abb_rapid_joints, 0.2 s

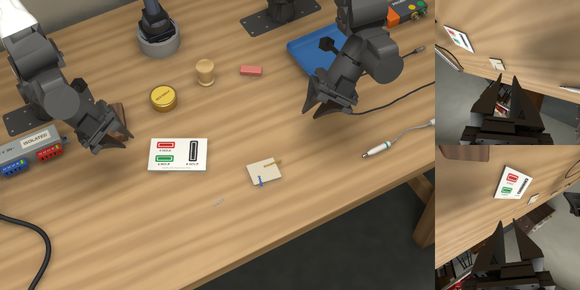R joints 5 -26 138 33 62 10, 297 -192 103, 47 51 -72, -21 86 47, 22. L joints 8 16 100 49 54 -20, 403 163 86, 14 -61 -78, 58 68 -44, 23. Camera 990 -293 1033, -52 22 -82, 46 89 -5
T_ROB_R: MoveAbsJ [5.3,-26.4,137.8,33.0,62.3,9.9], vmax, fine, tool0;
T_ROB_R: g_MoveTo 22.0;
T_ROB_L: MoveAbsJ [8.0,15.6,99.6,48.9,54.0,-20.2], vmax, fine, tool0;
T_ROB_L: g_MoveTo 23.0;

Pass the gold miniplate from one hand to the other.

T_ROB_R: MoveAbsJ [11.1,-27.2,139.1,29.5,62.8,1.3], vmax, fine, tool0;
T_ROB_R: g_MoveTo 16.0;
T_ROB_L: MoveAbsJ [12.8,19.0,95.5,49.4,54.8,-31.3], vmax, fine, tool0;
T_ROB_L: g_MoveTo 17.0;
